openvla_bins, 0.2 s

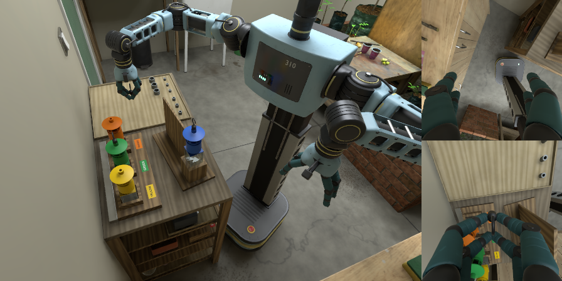R -328 -191 1031, -5 67 74, 97 -14 19, 10, tips 19 -12 130, 19 14 131, -19 5 130, -19 -6 130. L 259 110 672, -5 67 74, -71 -54 45, 112, tips 19 66 131, 19 -66 131, -19 -66 131, -19 66 131. Base. Camera 1708, 5 -67 -74

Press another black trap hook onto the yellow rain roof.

127 128 129 128 128 128 0 128 128 128 128 128 128 128 128 128 128 128 128 127 127 128 128 128 128 255 128 128 128 128 128 128 128 128 128 128 128 128 129 135 138
